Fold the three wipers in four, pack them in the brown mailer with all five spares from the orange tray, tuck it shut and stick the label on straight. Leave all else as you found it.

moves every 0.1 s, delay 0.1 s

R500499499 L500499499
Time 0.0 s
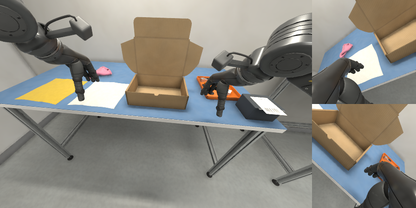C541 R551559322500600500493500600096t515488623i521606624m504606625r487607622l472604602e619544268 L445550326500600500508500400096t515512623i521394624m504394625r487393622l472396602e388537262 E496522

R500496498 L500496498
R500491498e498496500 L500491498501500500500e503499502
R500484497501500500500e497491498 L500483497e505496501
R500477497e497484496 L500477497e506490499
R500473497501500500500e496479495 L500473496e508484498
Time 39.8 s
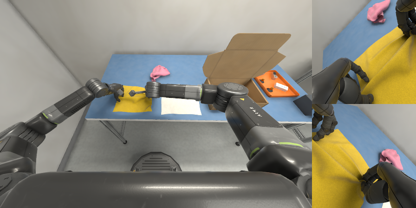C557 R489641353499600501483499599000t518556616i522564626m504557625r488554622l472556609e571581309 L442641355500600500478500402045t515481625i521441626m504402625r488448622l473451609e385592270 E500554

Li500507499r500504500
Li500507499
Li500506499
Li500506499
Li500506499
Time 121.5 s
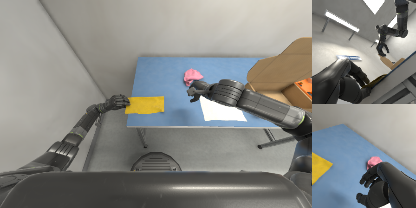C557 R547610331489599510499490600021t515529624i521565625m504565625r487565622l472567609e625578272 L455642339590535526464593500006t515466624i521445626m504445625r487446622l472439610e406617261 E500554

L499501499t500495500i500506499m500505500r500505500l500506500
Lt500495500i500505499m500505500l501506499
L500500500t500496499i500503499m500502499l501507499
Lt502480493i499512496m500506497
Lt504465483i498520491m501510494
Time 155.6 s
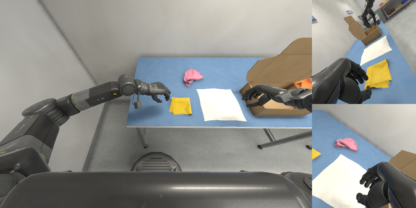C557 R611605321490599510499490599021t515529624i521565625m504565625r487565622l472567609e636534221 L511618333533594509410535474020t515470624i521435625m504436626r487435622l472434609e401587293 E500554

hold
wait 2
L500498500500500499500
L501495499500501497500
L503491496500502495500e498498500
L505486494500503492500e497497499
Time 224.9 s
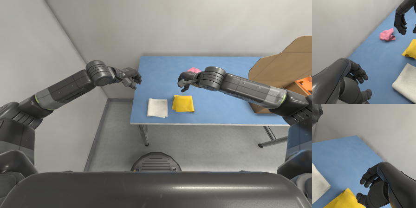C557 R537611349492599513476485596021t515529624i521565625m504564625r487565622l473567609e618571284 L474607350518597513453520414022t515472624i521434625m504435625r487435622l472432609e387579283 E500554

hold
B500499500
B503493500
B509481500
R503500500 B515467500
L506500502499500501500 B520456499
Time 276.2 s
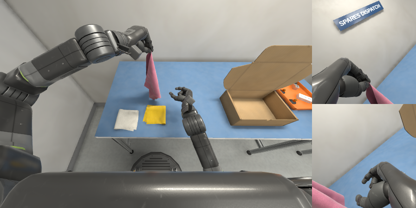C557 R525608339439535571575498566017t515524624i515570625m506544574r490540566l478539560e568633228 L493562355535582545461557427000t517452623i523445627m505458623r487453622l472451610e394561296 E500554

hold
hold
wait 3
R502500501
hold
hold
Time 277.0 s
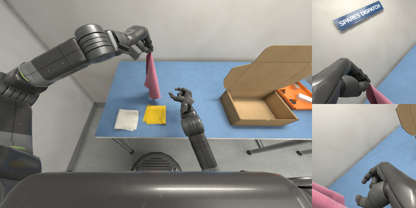C557 R525609339439534572576500565017t515524624i515570625m506544574r490540566l478539560e567633228 L493562355535582545461557427000t517452623i523445627m505458623r487453622l472451610e394561296 E500554

hold
hold
R500499499499501500500e502499502 L501499500498498501500
R499499499e503499503 L502499500496495501500
R498499499500502500500e503500504 L504499501495493501500
R498499499e503501503 L504500501495492502500
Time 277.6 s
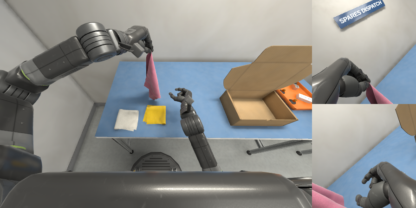C557 R525609339440535572577500564017t515524624i515570625m506544574r490540566l478539560e568633229 L493562355533584544464554424000t517452623i523445627m505458623r487453622l472451610e395560297 E500554

R498499498500502500500e502500504 L504499501494492502500
R498498498500502500500e502500504 L503498501494491502500
R497498498500503500500e501500504 L504499502493490501500
R497499498500503500500e501500504 L504499502493489501500
R497499498500503500500e500500504 L504499502493489501500
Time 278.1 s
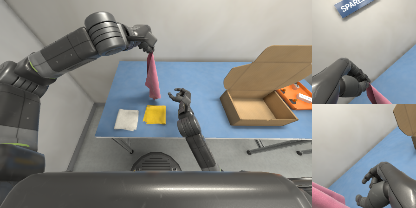C557 R524608338443535575579500561017t515524624i515570625m506544574r490540566l478539560e568633230 L495562356525589539475544414000t517452623i523445627m505458623r487453622l472451610e402557302 E500554

R497499498500502500500e500500504 L504499501492489501500
R497498498500502500500e500500505 L504499501492488500500
R497498498500503500500e499500505 L504498502491487500500
R496499498500503500500e499500505 L504499502491487500500
R496499498500503500500e499500505 L504498502491487500500
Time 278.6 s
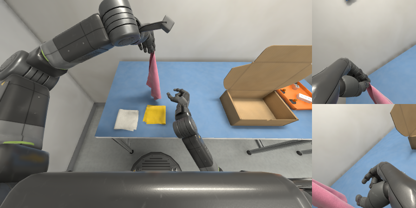C557 R522608337447535577582500557017t515524624i515570625m506544574r490540566l478539560e568633232 L496562357518594530494531405000t517451623i523445627m505458622r487453622l472451610e411553307 E500554

R496499498500503500500e499500506 L504499502491487499500
R496498498500504500500e499500506 L504499502490486498500
R496498498500503500500e498500507 L504499502490486497500
R496498497500503500500e498500506 L503499502491486497500
R496499497500503500500e498501506 L503499502492486497500e516490504
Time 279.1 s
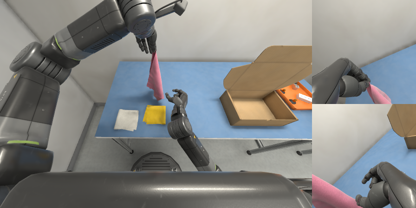C557 R520608337451535580585500552017t515524624i515570625m506544574r490540566l478539560e568633235 L498562357515597518517515403000t517451623i523445627m505458623r487453622l472451610e421549311 E500554

R495498497500504500500e498500507 L504499502492485496500e514483502
R495498498500504500500e498500508 L504499502493484496500e512480501
R495498498500503500500e497500508 L503499501494484497500e512480501
R495499498500503500500e497500507 L503499501494485497500i495530485e511482500
R496498497500504500500e497500508 L503499501495485496500e510483499
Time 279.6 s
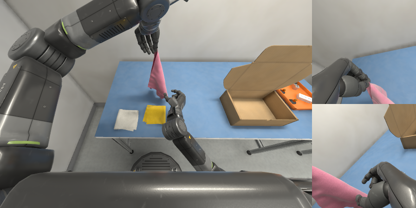C557 R518608336455535583588500548017t515524624i515570625m506544574r490540566l478539560e566633239 L499562358518598511540503408000t517451623i523445627m505458623r487453622l472451610e428542312 E500554

R496498497500504500500e497499508 L503499501496484495500e510483499
R495498497500503500500e497500509 L503499501497483495500e510484499
R495498497500503500500e497500509 L503499501497484495500t504465477e510484498
R495499497500504500500e496499509 L504499501498484496500e510484498
R496499498500504500500 L503499501499485497500e511482497
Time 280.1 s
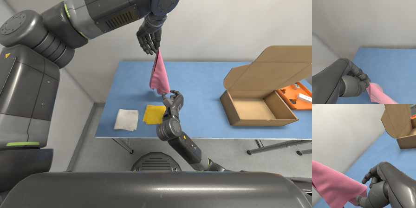C557 R516607335461535585591500542017t515524624i515570625m506544574r490540566l478539560e565633243 L501562359523597509564492424000t517451623i523444627m505458623r487453622l472451610e433533312 E500554

R495498498500503500500 L503499500500485498500e512484497
R496498497500503500500 L503499500500486498500e513485497
R496498497500503500500 L503499500500486498500e513484496
R496499498500503500500 L503499500501486499500e513483495
R496499498500503500500 L503499500501487499500e513484495
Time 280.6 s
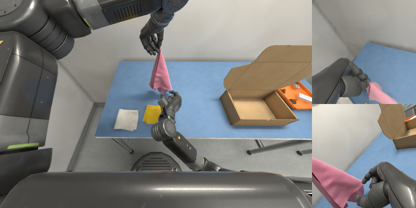C557 R514606334466535587593500536017t515524624i515570625m506544574r490540566l478539560e561633244 L503562360524596515581489443000t517450623i523444627m505458623r487453622l472451610e439525310 E500554

R496499498500503500500 L503499499501488500500e514485495
R497499497500503500500 L503499500501488500500e515487495
R497498498 L503499500502489500500e514488495
R497499498500502500500 L503500500502490500500
R497498498500502500500 L502499499501491500500e512492496
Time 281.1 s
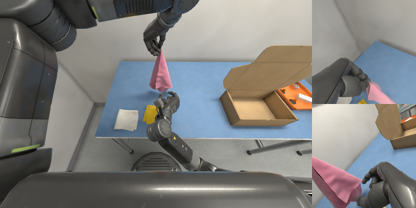C557 R513607333470535589595500532017t515524624i515570625m506544574r490540566l478539560e557633244 L504563360521595521590489458000t517450623i523444627m505458623r487453622l472451610e446519308 E500554

R497499498500502500500 L502499499501492500500
R498499499 L501498500501494500500
hold
hold
hold
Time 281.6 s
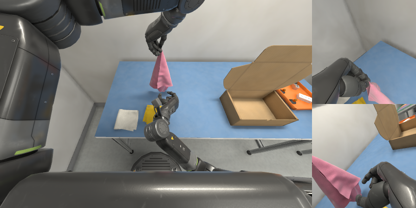C557 R512606333472535589595500530017t515524624i515570625m506544574r490540566l478539560e555633244 L505562361518595525595490469000t517450623i523444627m505458622r487453622l472451610e450517307 E500554

hold
hold
R500499499
hold
hold
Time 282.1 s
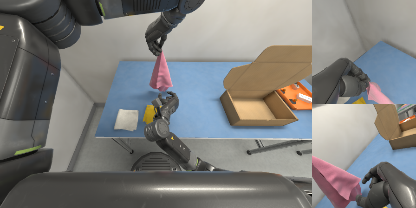C557 R512606333472535589595500530017t515524624i515570625m506544574r490540566l478539560e555633244 L505562361518595525594490469000t517450623i523444627m505458622r487453622l472451610e450517307 E500554

R496501502500503500500e494499507 L500499499500497500500
R493502506500507500500e488497514 L500499499500494500500
R489502509500509500500e485495522 L500500499500492500500
R489502511500509500500e486493526 L500499499500491500500
R489502513500509500500e487492529 L500500499500491500500
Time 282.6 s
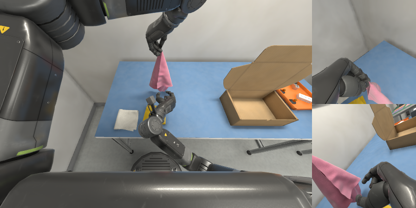C557 R510607335480535592598500522017t515524624i515570625m506544574r490540566l478539560e551632249 L505563361516595526597490476000t517450623i523444627m505458622r487453622l472451610e452517307 E500554

R491503515500509500500e488491530 L500499499500491500500
R492503516500508500500e491490529 L500499499500492500500
R494503517500507500500e494489528 L500499499500493500500
R496502517500505500500e497489527 L501499499501494500500
R498503517500504500500e500489525 L500499499500496500500
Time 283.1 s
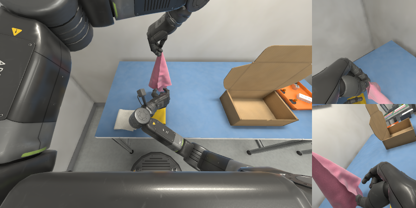C557 R506609343493534594600500508017t515524624i515570625m506544574r490540566l478539560e546627263 L505563361513595528599490490000t517450623i523444627m505458622r487453622l472451610e456518307 E500554

R500503516e503491521 L500499499500498500500
R502502514e505492517 L500498499500499500500
R503501512e506494513
R503500509e506494511
R502500505
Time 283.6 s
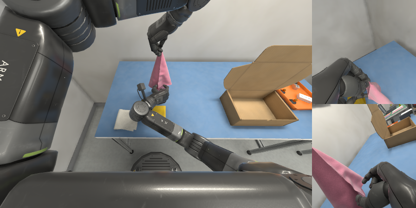C557 R507611351495534594600500505017t515524624i515570625m506544574r490540566l478539560e548623272 L505562361512595529599490493000t517450623i523444627m505458622r487453622l472451610e457518306 E500554

R501499501
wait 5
R499499499
hold
hold
hold
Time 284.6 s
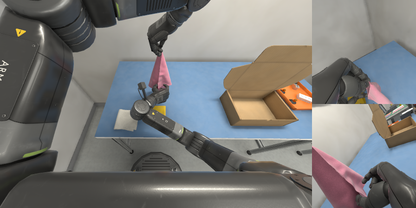C557 R507611352495534594600500505017t515524624i515570625m506544574r490540566l478539560e548622274 L505563361512595529599490493000t517450623i523444627m505458622r487453622l472451610e457518306 E500554

R499499499t500502500i500498500e500498504
R498499499t500503500i500497500e501497506
R497500499t501516496i502484496m500500498r500500498l501501498e502496508
Rt500503500i500497500m500499500r500500501l501500500e502496507
R498500499t499501501i499499501m500500501r500500501
Rt499497502i499502502r500500501l500500501
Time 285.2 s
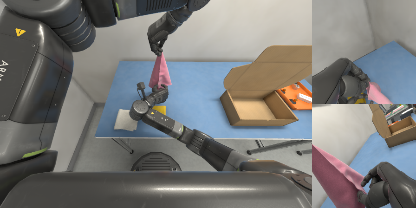C557 R506611352495534594600500505002t516534622i517559624m506544573r490540565l479539559e549621276 L505562361512595529599490493000t517450623i523444627m505458622r487453622l472451610e457518306 E500554

Rt500501501i500497501
Rt500504500i500495500
Rt500505500i500494500
Rt500505500i501494500
Rt500504500i501494500
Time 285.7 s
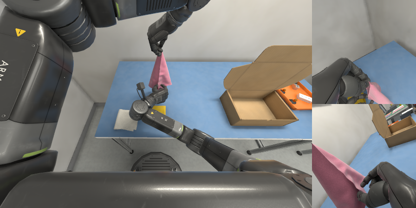C557 R506611352495534594600500505002t515534624i516558626m506544575r490540566l479539560e549621277 L505562361512595529599490493000t517450623i523444627m505458622r487453622l472451610e457518306 E500554

Rt500504500i501494499
Rt500504500i501493498
Rt500504500
Rt500506500
Rt500507500
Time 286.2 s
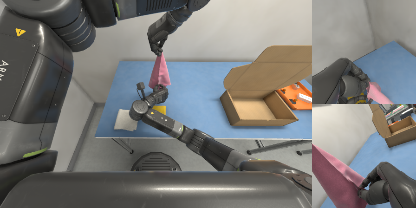C557 R506611352495534594600500505000t515538625i517552626m506544575r490540566l479539560e549621277 L505562361512595529599490493000t517450623i523444627m505458622r487453622l472451610e457518306 E500554

Rt501510497i501493498m500500499
Rt503526488i504476489m500500497r500500497l500500498
Rt505540477i508462477
Rt506544473i509459472m500500497r500500497l501500497
Rm500500497r500500497
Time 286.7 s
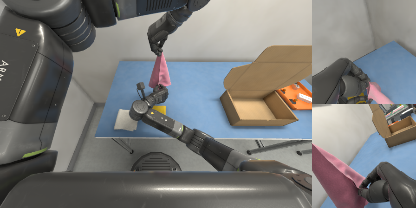C557 R506611352495534594600500505000t514541625i517551625m506544572r490540564l479539558e549621277 L505562361512595529599490493000t517450623i523444627m505458622r487453622l472451610e457518306 E500554

Rt508541475m500500497r500500497l501501498
Rm500500497r500500497l500500498
Rm500500497r500500497l500500498
Rm500500497l500500498
Rm500500497r500501497l500501498
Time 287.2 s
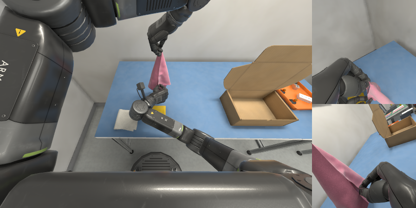C557 R506611352495534594600500505000t513542624i517550625m506544567r490540560l479540555e549621277 L505562361512595529599490493000t517450623i523444627m505458622r487453622l472451610e457518306 E500554

Rm500500497l500501498
Rl500501498
Rm500501498r499501499
Rl500501499
Rr500501499
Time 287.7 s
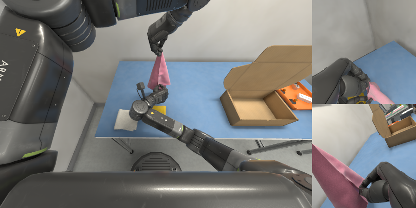C557 R506611352495534594600500505000t513542624i517550625m506544564r490541557l478541552e549621277 L505562361512595529599490493000t517450623i523444627m505458622r487453622l472451610e457518306 E500554

Rr500502499
hold
hold
hold
hold
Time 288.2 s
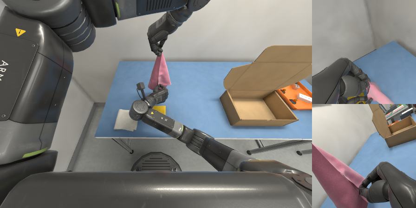C557 R506611352495534594600500505000t513542624i517550625m506545563r490543556l478542551e549621277 L505562361512595529599490493000t517450623i523444627m505458622r487453622l472451610e457518306 E500554

hold
hold
hold
hold
Ri509460473
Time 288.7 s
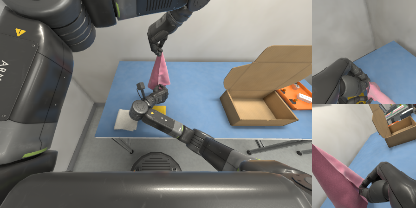C557 R506611352495534594600500505000t513542624i517550625m506545563r490543556l478542551e549621277 L505562361512595529599490493000t517450623i523444627m505458622r487453622l472451610e457518306 E500554

hold
hold
hold
hold
hold
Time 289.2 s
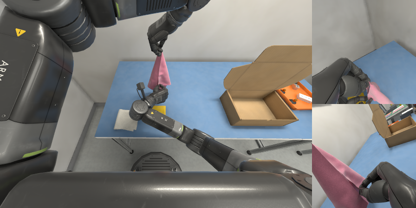C557 R506611352495534594600500505000t513542624i517551625m506545563r490543556l478542551e549621277 L505562361512595529599490493000t517450623i523444627m505458622r487453622l472451610e457518306 E500554

hold
R502498499499498499500 L498499498500501500500
R503498499499496497500e507503496 L496498498500503500500
R504498499499494496500 L495498498500504501500
R504498498499493495500e510505492 L494498498500504501500
R504497499499493495500 L494498497500505501500e492493498
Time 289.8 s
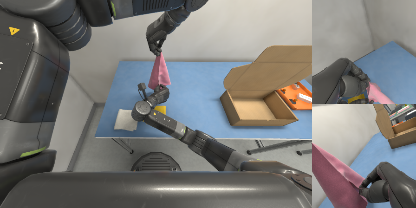C557 R507611352491536593599496511000t513542624i517551625m506545563r490543556l478542551e551622276 L504562360512595528599491489000t517450623i523444627m505458622r487453622l472451610e455518306 E500554

R504497499499492495500 L494497498499505501500e491491496
R505497499499492495500 L494497498499505501500e491490495
R505496499499491494500 L493498498499505501500e490491496
R505496499498491494500 L493498497500506501500
R505496499498491494500 L492498496500506501500
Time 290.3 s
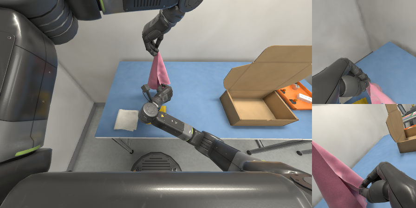C557 R508610352483539591597488523000t512543624i517551625m506545563r490543556l478542551e559622274 L501562360513596526598492481000t517450623i523444627m505458622r487453622l472451610e451514305 E500554

R505496499498490493500 L492498497500507501500
R505495499499489493500 L492498497499507501500
R505495499498489493500 L491498497499507501500
R505495498498489493500 L491498496499507501500
R505494498498489492500 L490498496500508501500
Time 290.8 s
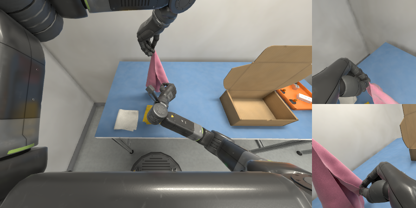C557 R511609351471545584588478542000t512543624i517551625m506545563r490543556l478542551e569621275 L496562358514596524595493469000t517450622i523444627m505458622r487453622l472451610e445512305 E500554

R505494499499489492500 L490498496500508501500
R504493499498488492500 L490498496500508501500
R504494499498488492500e525489505 L490498496500507501500
R504493498498488492500e526487506 L490499495500508501500
R505493498498488492500 L490499495500508501500
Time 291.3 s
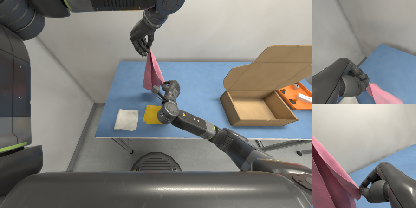C557 R513606351462552576575468558000t512543624i517551625m506545563r490543556l478542551e581617276 L492561357516596522590495457000t517450622i523444627m505458622r487453622l472451610e437511303 E500554

R504491497497487492500 L489499495500508501500
R504491498498487492500 L489499495500509501500
R504490497498487491500 L488500495500509502500e483496494
R504490497498487491500 L488500494500509502500e483497494
R504489497498486491500 L488500494500509502500
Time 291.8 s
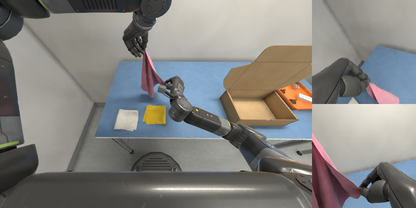C557 R515603350455561565556462574000t512543624i517551625m506545563r490543556l478542551e593610278 L487562355516597519583497444000t517450622i523444627m505458622r487453622l472451610e428511302 E500554

R504490496497486491500 L488500494500509501500
R503489496497487491500 L488500494500508501500
R502489496497487491500 L488500493500508501500
R502489496498486491500e519475505 L488500493500509502500
R501489496498486491500e519473505 L488500494500509502500
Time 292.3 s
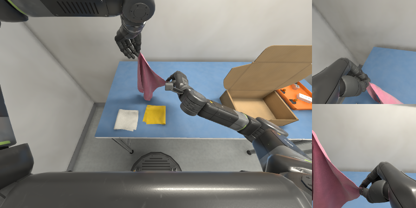C557 R516599348452571552531459586000t512543624i517551625m506545563r490543556l478542551e603600280 L481562352517597517574499433000t517450622i523444627m505458622r487453622l472451610e419511299 E500554

R501488496498486491500 L489501494500509502500
R500488496497485491500 L489502493500509501500
R499489496497484490500 L489502493500509501500
R498489497498483490500 L488501493500509501500e480509494
R498489496498482489500 L489501493500509501500
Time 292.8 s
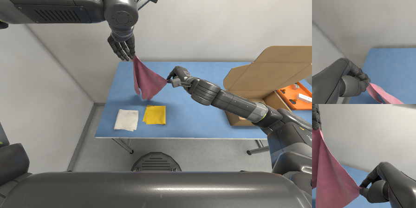C557 R516594346453580537502459591000t512543624i517551625m506545563r490543556l478542551e611588283 L476563349516598514563501422000t517449622i523444627m505458622r487453622l472451610e410512296 E500554

R499489496498483489500 L489502493501509501500
R499488496498483489500 L490502493501509501500
R498489496497484490500 L490502493501509502500
R497488495497484491500 L489503493501509502500
R497488495498486491500 L490503493501509501500
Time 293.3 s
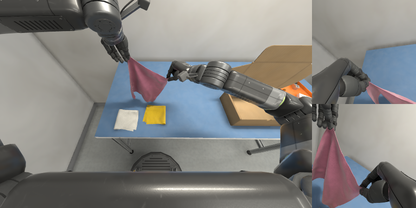C557 R516589344460589521469465589000t512543624i517551625m506545563r490543556l478542551e615575286 L471565346516598513550503413000t517449622i523444627m505459622r487453622l472451610e402516292 E500554

R498489495498488492500 L490503492500508501500
R498489495498491493500 L491502492501508501500
R498489495498493494500 L491503492501509501500
R497489494498496495500e496486508 L491503493501509501500
R497490494498499496500 L492503493500508501500
